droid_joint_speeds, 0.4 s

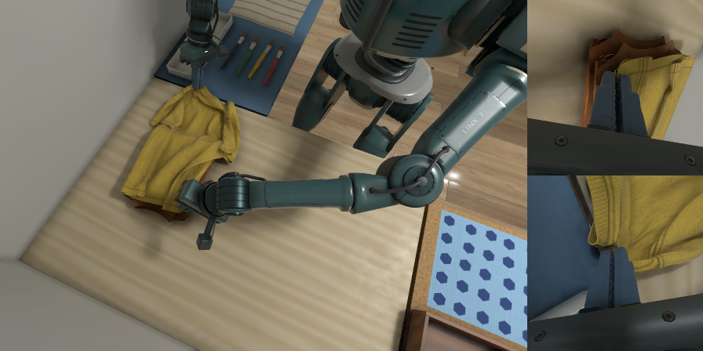R joints 39 96 -77 126 -127 34 -57, 346 -382 34, 43 12 -90, 86 23 45, 2. L joints 68 2 -79 50 -104 45 -115, 625 -102 65, 34 -55 -77, 26 -73 63, 3. Torso joints 399. Base. Camera 631 146 684, -29 -25 -93, -68 74 1

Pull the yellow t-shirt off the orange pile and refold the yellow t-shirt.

[-0.03, 0.05, -0.09, 0.01, -0.25, -0.18, 0.19, 0.95, 0.00, 0.00, 0.00, 0.00, 0.00, 0.00, 0.00, 1.00, 0.000, 0.000, 0.000, 0.000]
